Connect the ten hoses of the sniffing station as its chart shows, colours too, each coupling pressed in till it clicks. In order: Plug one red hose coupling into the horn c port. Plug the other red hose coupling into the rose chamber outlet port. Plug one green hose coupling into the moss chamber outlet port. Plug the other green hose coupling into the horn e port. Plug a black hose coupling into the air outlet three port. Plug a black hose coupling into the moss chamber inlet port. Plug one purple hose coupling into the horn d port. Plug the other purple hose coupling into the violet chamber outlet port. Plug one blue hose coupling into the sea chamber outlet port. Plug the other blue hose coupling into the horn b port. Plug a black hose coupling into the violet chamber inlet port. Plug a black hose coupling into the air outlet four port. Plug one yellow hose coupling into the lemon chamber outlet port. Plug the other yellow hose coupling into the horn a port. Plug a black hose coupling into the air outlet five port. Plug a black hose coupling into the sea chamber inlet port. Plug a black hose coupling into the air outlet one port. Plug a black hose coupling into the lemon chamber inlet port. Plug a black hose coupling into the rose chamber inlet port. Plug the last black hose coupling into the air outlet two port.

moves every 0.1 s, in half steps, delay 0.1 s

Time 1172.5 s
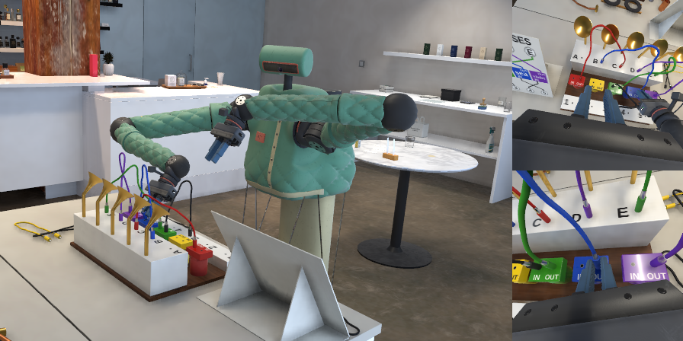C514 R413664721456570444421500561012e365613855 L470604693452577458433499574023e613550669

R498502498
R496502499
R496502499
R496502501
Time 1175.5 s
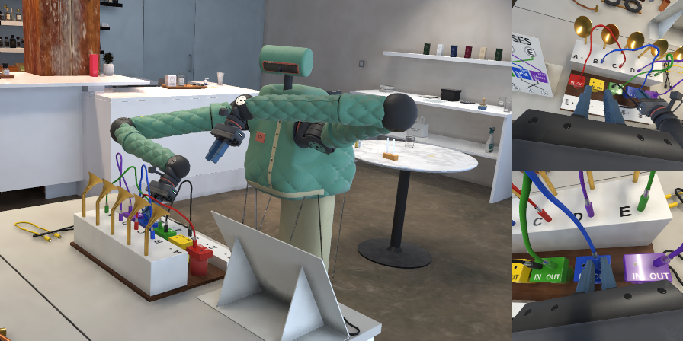C514 R413664720457571444421500561012e365613854 L470604693452577458433499574023e613550669

hold
R499504504500502498500
hold
hold
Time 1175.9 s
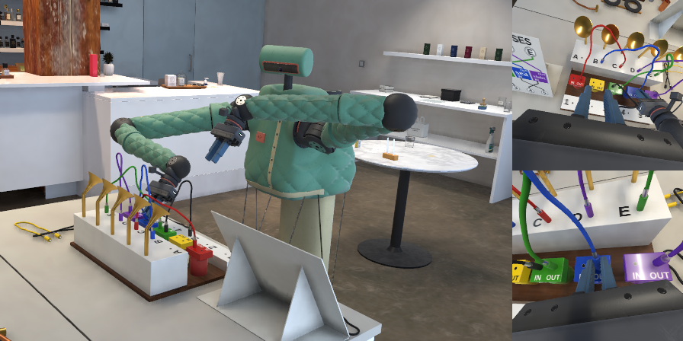C514 R413664721456570444422500562012e365613854 L470604693452577458433499574023e613550669

R500504502
hold
R497502504
R495502503
R494504501
R492504501
R492502503
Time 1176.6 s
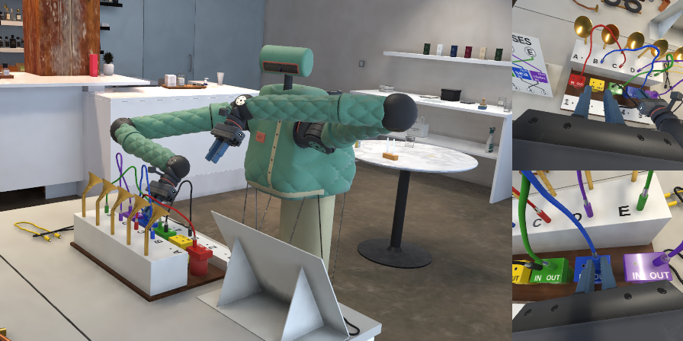C514 R413664721456571444422501562012e365613854 L470604693452577458433499574023e613550669

R497502506
hold
R501504504
hold
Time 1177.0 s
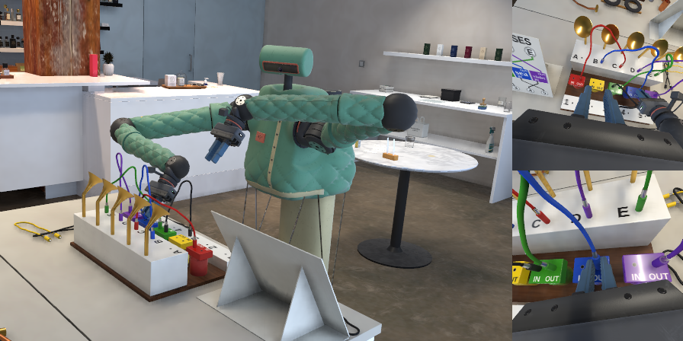C514 R413664721456570444422500562012e365613854 L470604693453577458433499574023e613550669

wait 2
R500504502
hold
R500504502502502500500
R498504502
R495504503
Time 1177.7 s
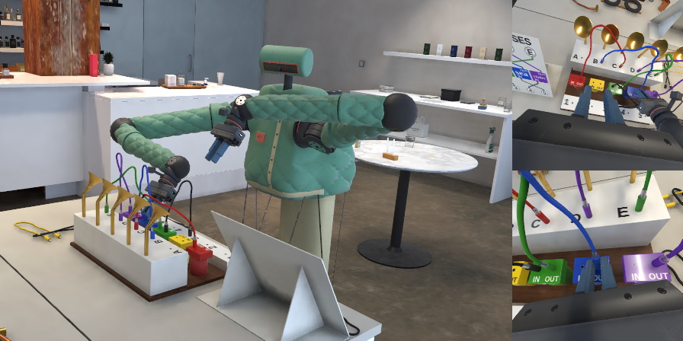C514 R413664721455570445422499563012e365613853 L470604693452577458433499574023e613550669

R494502503500500498500
R493504505
R491504505
R491504507
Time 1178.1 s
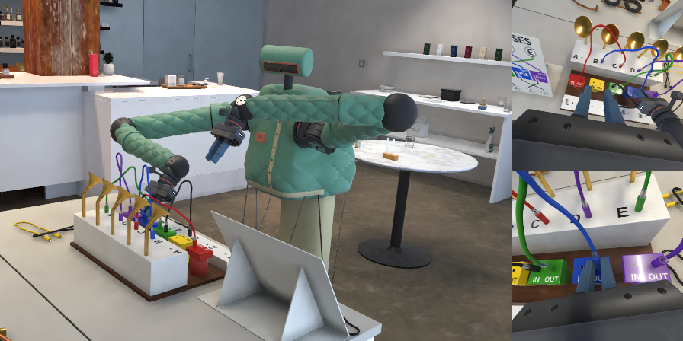C514 R412664721456571444422500562012e365613854 L470604693452577458433499574023e613550669

R493504509
hold
R497502508
R499504506
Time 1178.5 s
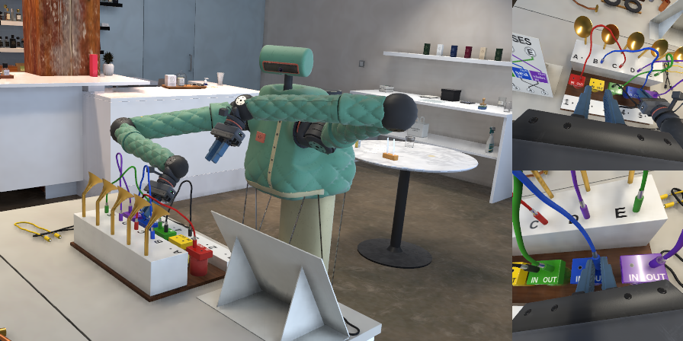C514 R412664721456570444422500563012e364613855 L470604693452577458433499574023e613550669

R501504508
R503504506
R505504507
R507502505
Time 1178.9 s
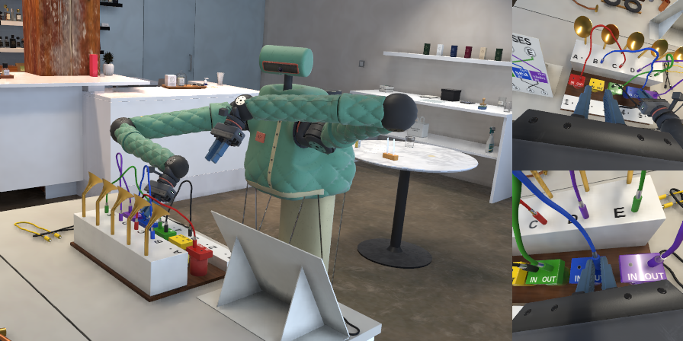C514 R412664722455570444422500563012e364613855 L470604693452577458433499574023e613550669

R509502505
R509504505
hold
R508502503
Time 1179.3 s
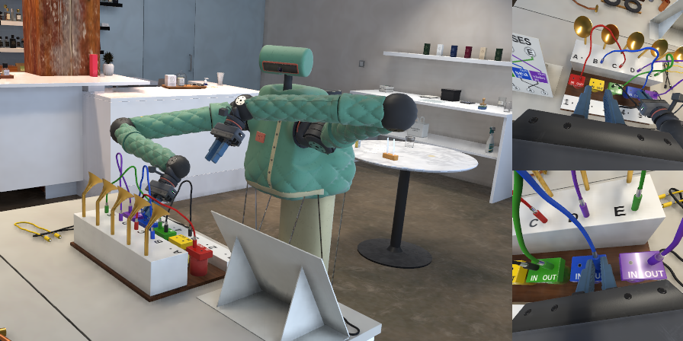C514 R412664722455570445422499563012e365613855 L470604693452577458433499574023e613550669

R508502501
hold
R504504499
hold
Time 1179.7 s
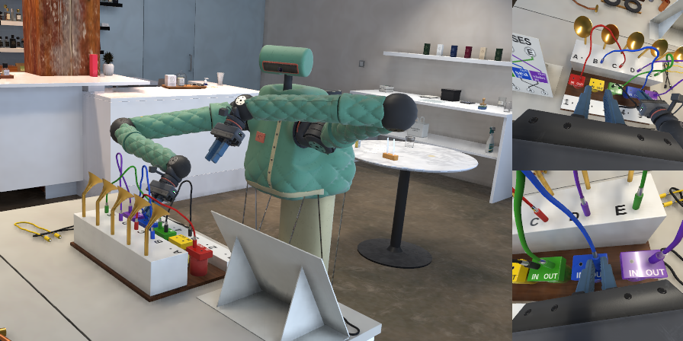C514 R413664722455570445422499563012e365613854 L470604693452577458433499574023e613550669

R504502499
R503502496
R503502496
R503502496
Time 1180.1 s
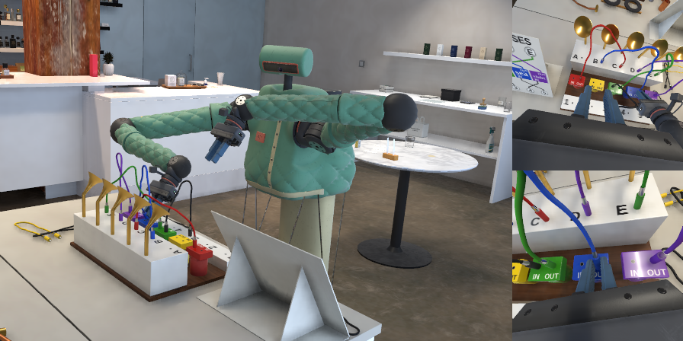C514 R414664722455571445422499563012e365613853 L470604693452577458433499574023e613550669

hold
R500504498
R498502498
R498502498
